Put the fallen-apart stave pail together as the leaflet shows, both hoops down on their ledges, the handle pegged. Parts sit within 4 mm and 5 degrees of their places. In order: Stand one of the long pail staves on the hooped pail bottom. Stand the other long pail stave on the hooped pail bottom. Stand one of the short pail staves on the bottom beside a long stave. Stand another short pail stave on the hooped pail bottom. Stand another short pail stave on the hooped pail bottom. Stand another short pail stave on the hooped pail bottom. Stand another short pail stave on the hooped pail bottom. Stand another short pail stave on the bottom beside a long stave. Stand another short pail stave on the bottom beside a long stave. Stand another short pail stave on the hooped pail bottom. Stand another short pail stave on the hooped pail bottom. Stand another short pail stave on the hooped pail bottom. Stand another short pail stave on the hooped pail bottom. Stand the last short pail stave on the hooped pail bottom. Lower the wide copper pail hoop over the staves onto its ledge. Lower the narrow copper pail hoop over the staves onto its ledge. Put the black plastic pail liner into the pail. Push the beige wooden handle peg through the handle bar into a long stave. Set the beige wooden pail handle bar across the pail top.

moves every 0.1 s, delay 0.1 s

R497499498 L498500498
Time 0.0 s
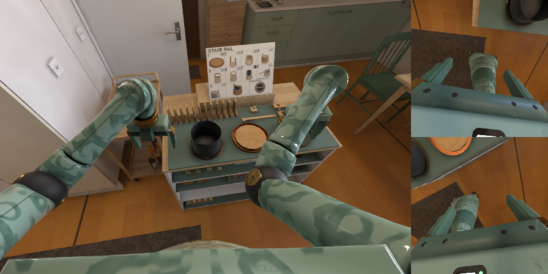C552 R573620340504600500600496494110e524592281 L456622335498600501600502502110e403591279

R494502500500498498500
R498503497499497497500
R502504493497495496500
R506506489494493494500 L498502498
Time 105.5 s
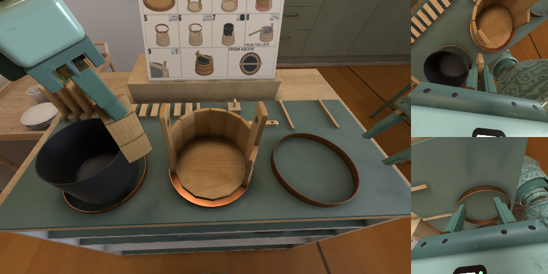C552 R595581305466594499503500400060e638536237 L472542291517598511564498424009e391499273

L559513476
L560516482
L560518486
L558523490
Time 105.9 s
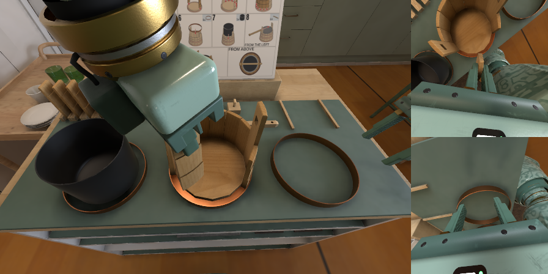C552 R595581305466594499503500400060e638536237 L496548282516598511564498423009e412491281

L556527494
L548531500
L538533504
L521531506
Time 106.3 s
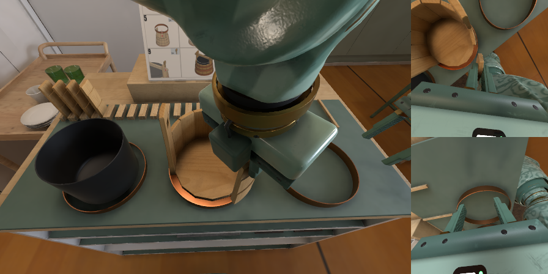C552 R595581305466594499503500400060e638536237 L518559281516598510564498423009e436492288

L507524506
L500513504
hold
hold
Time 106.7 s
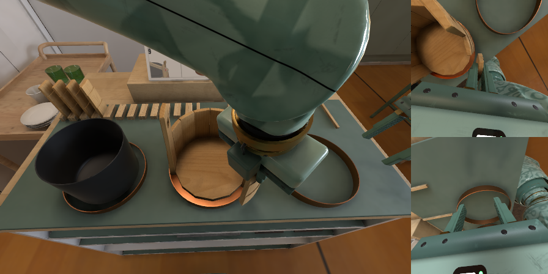C552 R595581305466594499503500400060e638536237 L521568283517598511564497423009e443497292

L500500499
L499501500
L494503506
L490504511500500499500
L490504511
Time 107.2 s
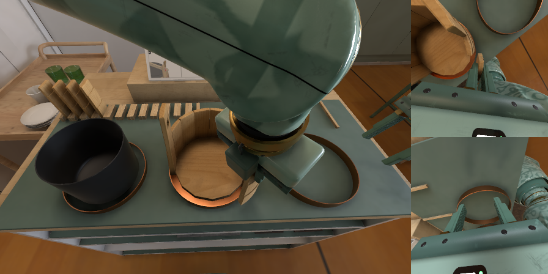C552 R595581305466594499503500400060e638536237 L520568284517598511564497423009e441498292

L493504507
L497503503
L499503501
L500505500
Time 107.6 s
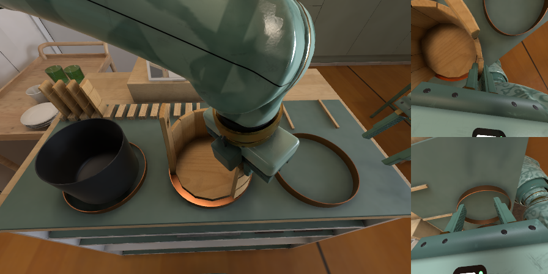C552 R595581305466594499503500400060e638536237 L517570288518598510564496423009e438500294

L500507499
L500509499
L500510499
L499508499
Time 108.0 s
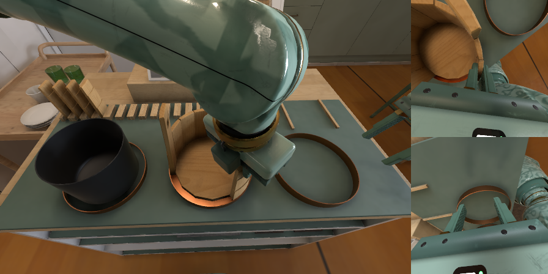C552 R595581305466594499503500400060e638536237 L517573288518598511564496423009e438502295

L499505500
L500502500
hold
hold
L500502499501500500515
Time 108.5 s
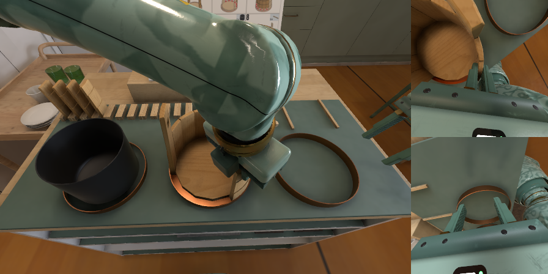C552 R595581305466594499503500400060e638536237 L517575288518598510564496423009e439503295

hold
hold
L500499500
L500496500
